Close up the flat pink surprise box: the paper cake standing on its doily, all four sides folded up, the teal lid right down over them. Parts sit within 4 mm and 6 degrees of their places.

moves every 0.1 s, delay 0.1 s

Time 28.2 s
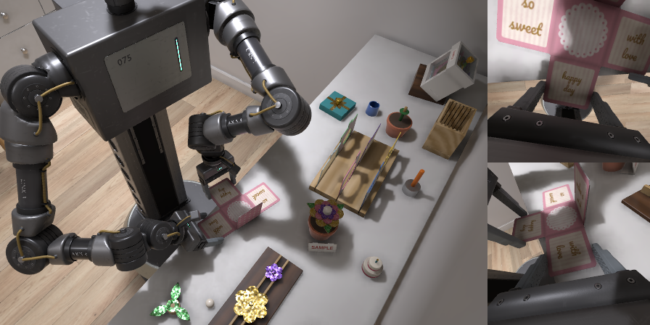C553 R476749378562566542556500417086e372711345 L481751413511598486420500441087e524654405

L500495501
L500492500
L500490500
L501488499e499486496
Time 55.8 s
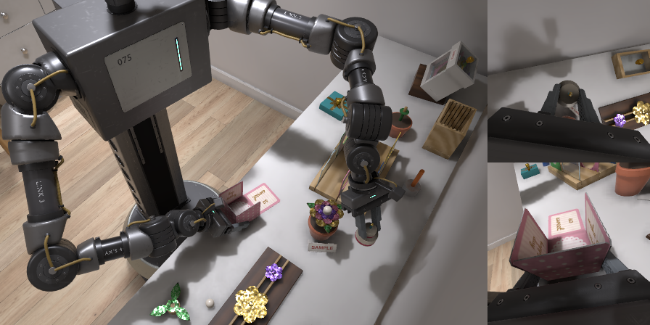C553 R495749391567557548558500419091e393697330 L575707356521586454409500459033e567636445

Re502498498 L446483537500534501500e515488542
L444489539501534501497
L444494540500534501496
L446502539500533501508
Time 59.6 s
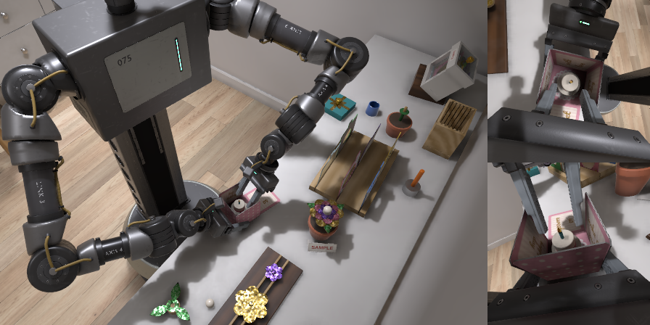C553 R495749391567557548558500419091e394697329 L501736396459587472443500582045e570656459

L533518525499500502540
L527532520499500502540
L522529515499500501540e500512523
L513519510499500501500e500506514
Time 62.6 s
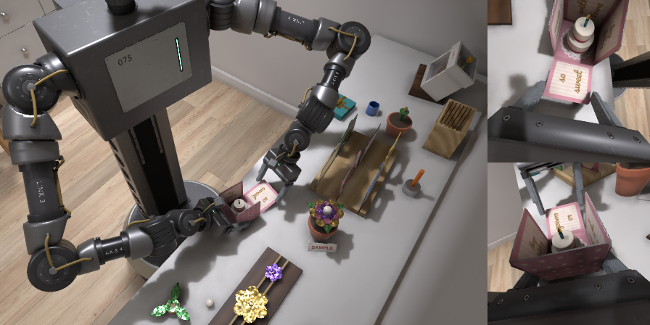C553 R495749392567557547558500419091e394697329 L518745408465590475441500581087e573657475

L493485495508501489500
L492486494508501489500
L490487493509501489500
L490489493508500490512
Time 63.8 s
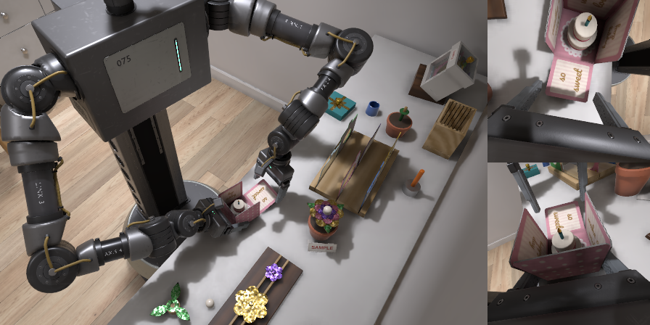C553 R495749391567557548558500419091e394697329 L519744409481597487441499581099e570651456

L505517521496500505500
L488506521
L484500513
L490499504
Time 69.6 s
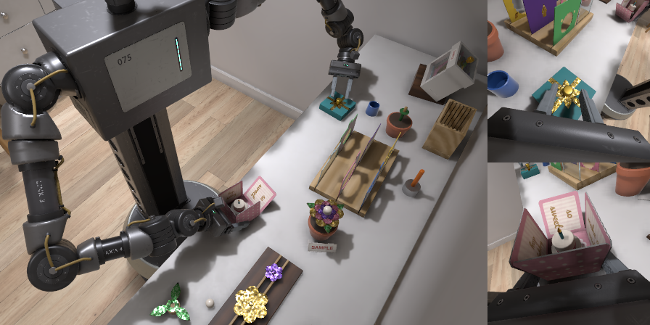C553 R495749392567557548558500419091e394697329 L589740507483565426403500522042e554642549

L499502498499499500497
hold
L500499500500500500497
hold
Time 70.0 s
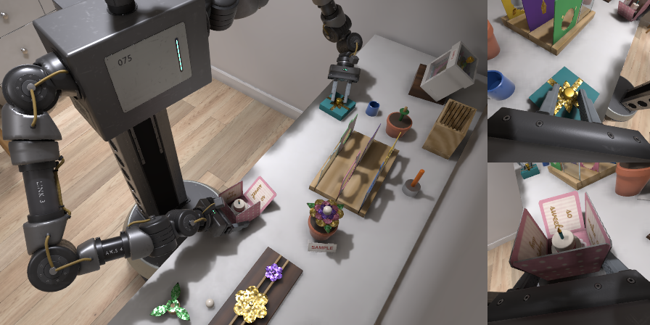C553 R495749392567557548558500419091e394697329 L589742505483564425402500522036e556644546

L499500500500500500497
L499500500
L500500500500500500497
hold
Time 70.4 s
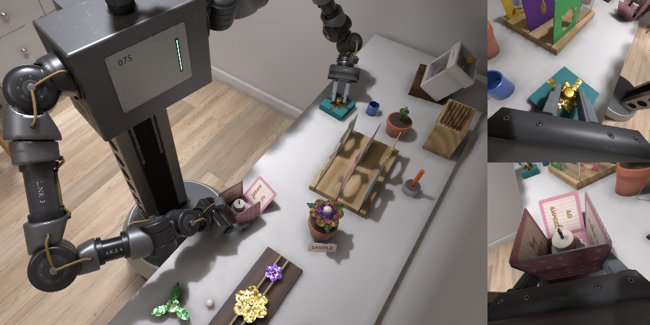C553 R495749392567557548558500419091e394697329 L589742505483564425402500522030e556644546

L500500500500500500497
hold
L500500500500500500497
hold
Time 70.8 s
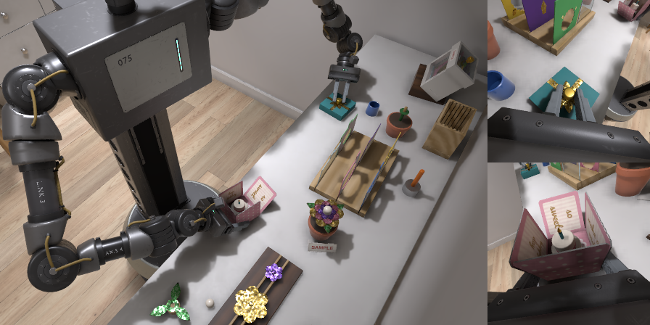C553 R495749392567557548558500419091e394697329 L589742505483564425402500522024e556644546

L500500500500500500497
hold
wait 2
L501494500
L500487500500499500500
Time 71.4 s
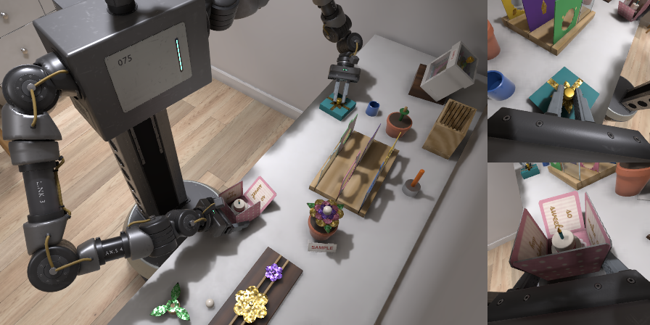C553 R495749392567557548558500419091e394697329 L589742505483564425402500522020e556644546

L499477499e483484523
L495471496
L483477477498502503500
L468487456496503505500
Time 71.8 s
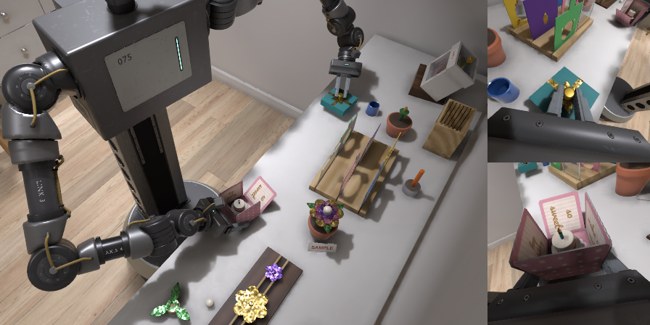C553 R495749392567557548558499419091e394696330 L589734505484564425402500521020e550638554

L460493442495504506500
L458493441495504506500
L457493441494503506500
L457492441494503507500
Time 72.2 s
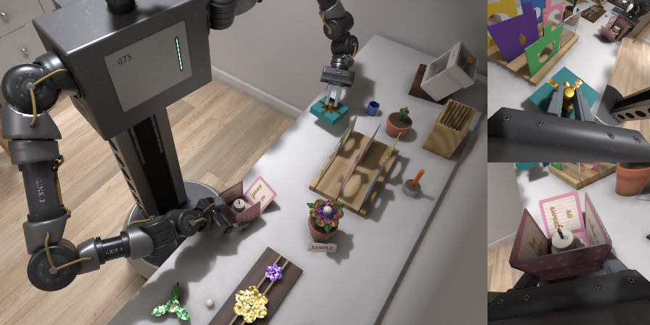C553 R495749392567557548558500419091e394696330 L575730485476558422403494526020e549637555

L459492444495503507500
L460491444495503506500
L459491443495503506500
L459490442494503506500
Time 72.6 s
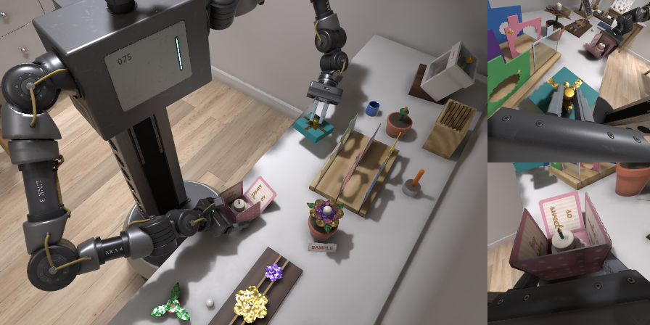C553 R495749392567557548558500419091e394696330 L558727462468550419405488530020e553639550

L459491443494503506500
L460491445495503506500
L460491445495503506500
L459491443494503506500e522523453
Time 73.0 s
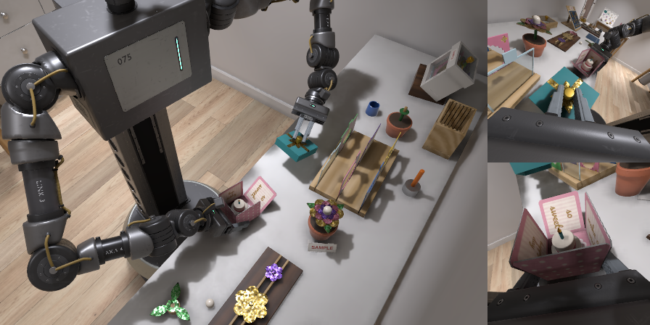C553 R495749392567557548558500419091e394696330 L541723439461541418408483535020e561645538

L459493442494503506500e522523449
L460493444495503505500e518524446
L465494452496503505500
L472495462496502504500
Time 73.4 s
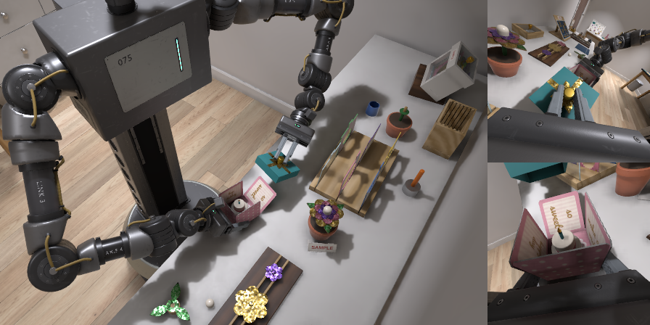C553 R495749392567557548558500419091e394697329 L524720416454531417411478541020e569654519

L483497476
L491499487498500501500
L496500495
hold
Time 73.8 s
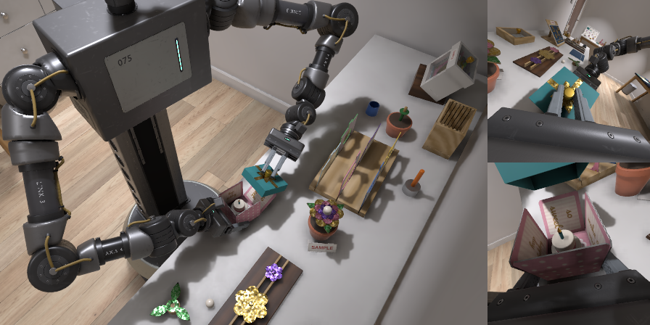C553 R495749391567557548558500419091e394697329 L516719405451526417413476543020e571660508

hold
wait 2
L497512504495497497500
L493522506490495494500
L486516501492495494500
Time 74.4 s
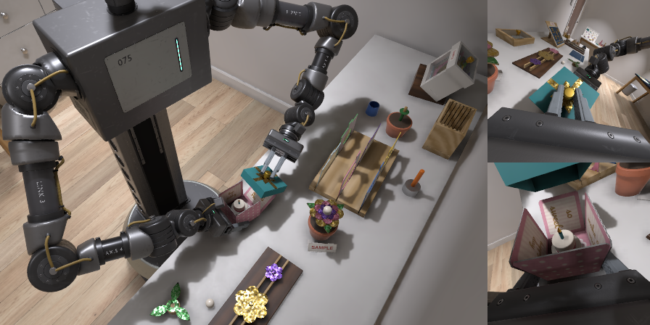C553 R495749392567557548558500419091e394697329 L515720405453524415412479543020e570662507

L481499491497498495500
L479489485502500495500
L481488486504500495500
L482489487e503500484
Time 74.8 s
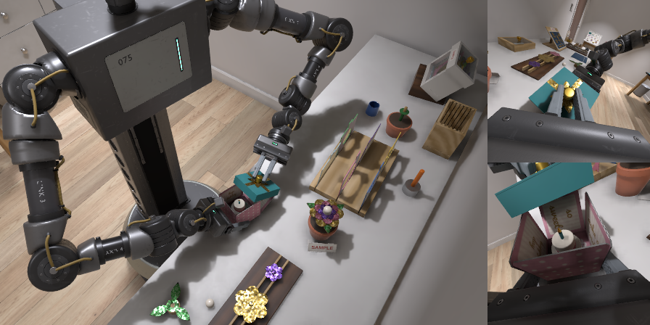C553 R495749392567557548558500419091e394697329 L509723403458523412409488541020e569669504

L483491488501500498500e502502482
L486494488
L489496489501500500500
L491498490505501499500
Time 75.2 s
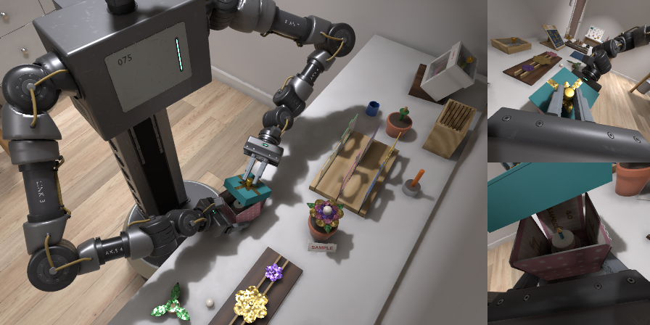C553 R495749392567557548558500419091e394697329 L502719398459526413409490540020e569670497

L491501490510503497500
L492504491513503495500
L493506492514503494500
L494507495513501491500
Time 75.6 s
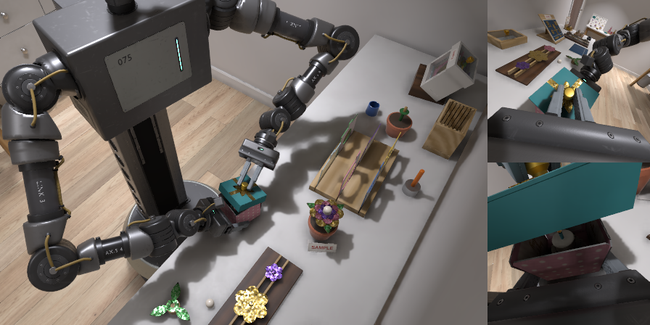C553 R495749392567557548558500419091e394697329 L498719394458537418410489542020e571667489

L494506496511501489500
L494506498509500488500e502485467
L496507498508500488500e501484466
L498508498507500491500e499489473
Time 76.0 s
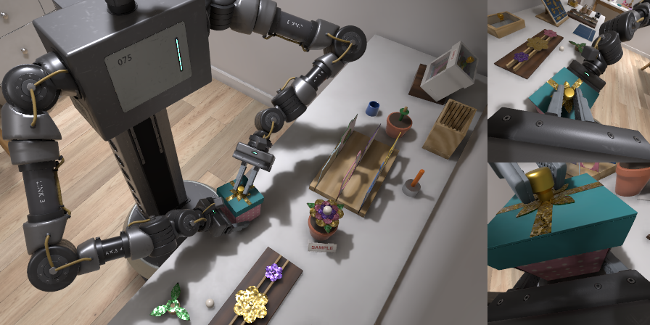C553 R495749392567557548558500419091e394697329 L496722392463555425409495541020e572661477

L499508498505500494500e498496482
L500509500e498502492
L500508500
L500506500
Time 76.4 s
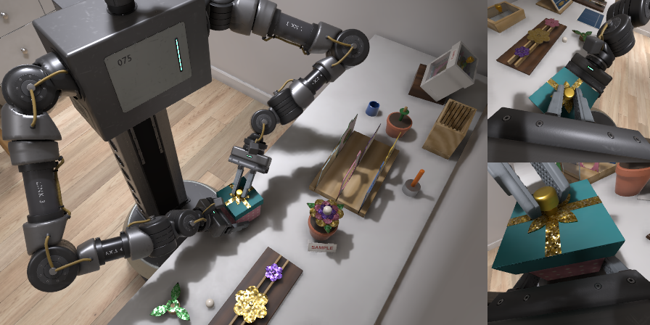C553 R495749391567557548558500419091e394697329 L495725391469564429409501541020e572659470

L499504500
L499503501
hold
hold
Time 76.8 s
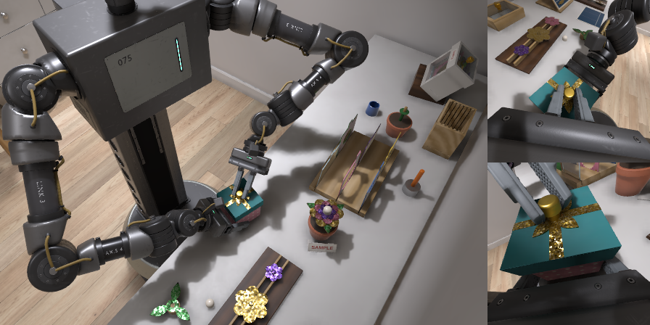C553 R495749392567557548558500419091e394697329 L496727391469563429409501541020e572660470

R500500500500500500490 L499503500501500500518
R500500500500500500490
R500500500500500500490 L499502500
hold
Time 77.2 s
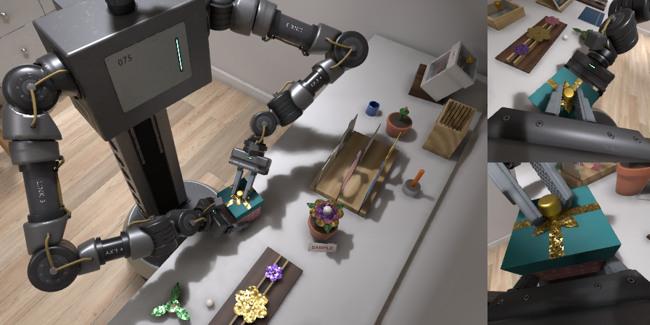C553 R495749392567557548558500419091e394697329 L495727392469564429409501541031e571660470

hold
hold
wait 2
R500500500500500500520 L500498500
L501491502
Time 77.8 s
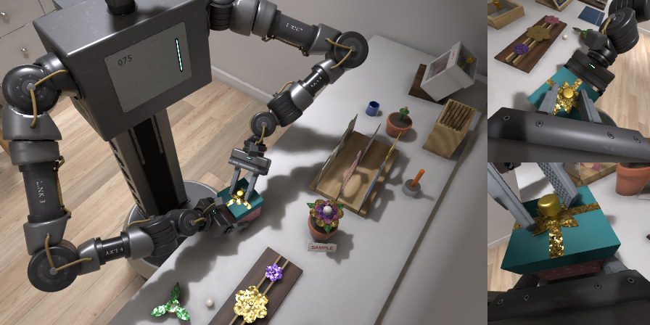C553 R495749392567557547558500419090e394697329 L495727391469564430409501541038e571660469

L502482505
R500499500 L504471511
L506466515
R497498498 L505475511
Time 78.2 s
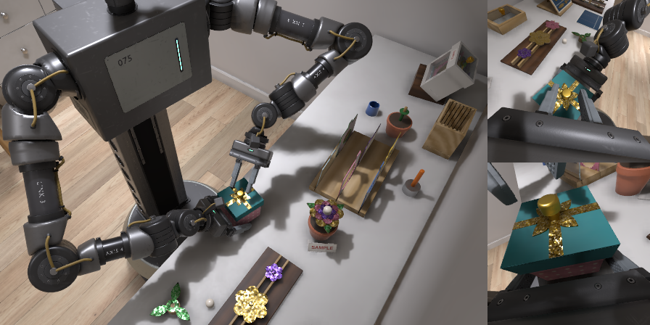C553 R495749391567557548558500419110e394697329 L497719394469564430409501541038e573655471

R493498495 L502490505
R486495490
R481491486
R477484483
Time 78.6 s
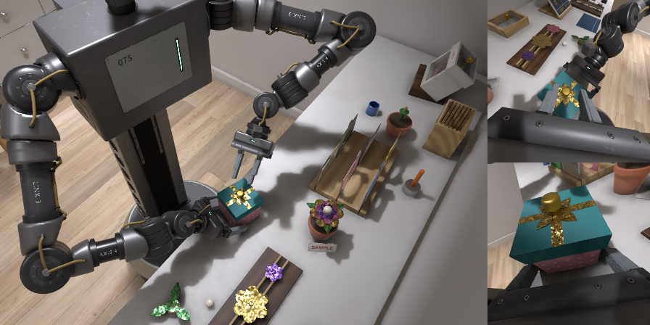C553 R491747389567558547558500419110e391695328 L498714396469564430409501541038e575649474

R475476482
R475467482
R478464484
R487475490
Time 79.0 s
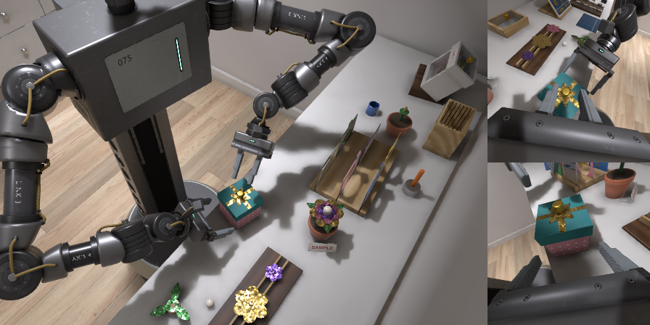C553 R481737382567558547558499419110e380688322 L498714396469564430409501541038e575649474

R495490497
L500500500
hold
hold
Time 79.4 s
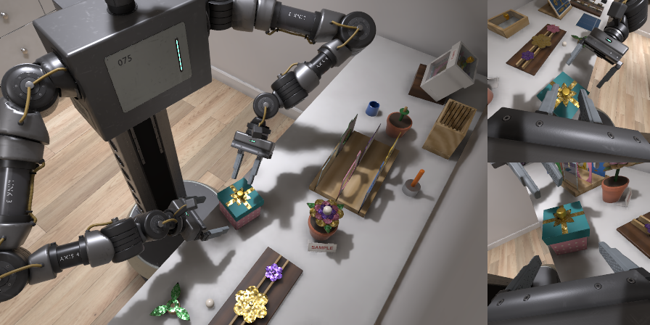C553 R479732380567558547558500419110e377683319 L498715396469564430409501541038e575649474

hold
hold
hold
hold
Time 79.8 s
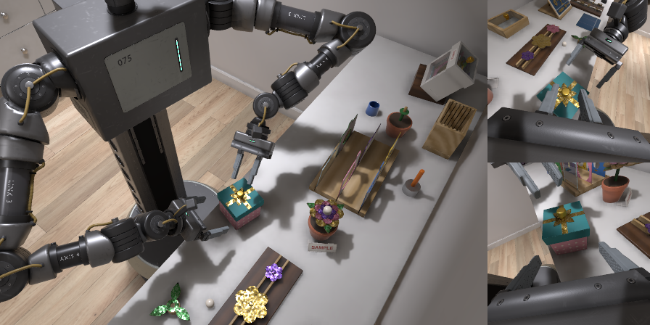C553 R479732380567558547558500419110e377683320 L497714396469564430409501541038e575649474

hold
hold
hold
hold
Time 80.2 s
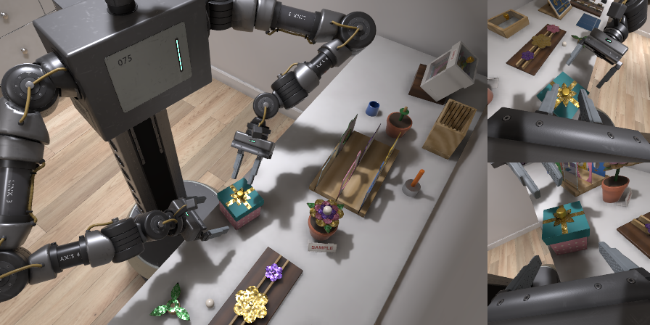C553 R479732380567558547558500419110e377683320 L498714396469564430409501541038e575649474

done
